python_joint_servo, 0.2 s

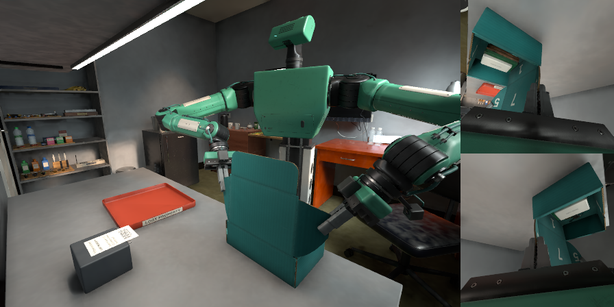R joints 68 45 -88 120 42 -53 40, 561 -75 167, 49 44 -75, -71 70 -5, 3. L joints 69 55 -81 92 108 -51 -54, 649 230 167, 19 -64 -75, 97 23 5, 3. Torso joints 689. Base. Camera 1099 256 429, -84 -48 -23, -49 87 -2
right.servo_j([1.191, 0.787, -1.544, 2.098, 0.737, -0.925, 0.692])
right.gripper.move(0.003)
left.servo_j([1.199, 0.955, -1.414, 1.600, 1.887, -0.883, -0.939])
left.gripper.move(0.003)
torso.move(0.689)
base.move(0.000, 0.000, 0.000)

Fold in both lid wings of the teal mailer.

right.servo_j([1.101, 0.693, -1.507, 2.160, 0.464, -1.184, 1.031])
right.gripper.move(0.004)
left.servo_j([1.208, 1.038, -1.497, 1.786, 1.619, -0.642, -0.505])
left.gripper.move(0.004)
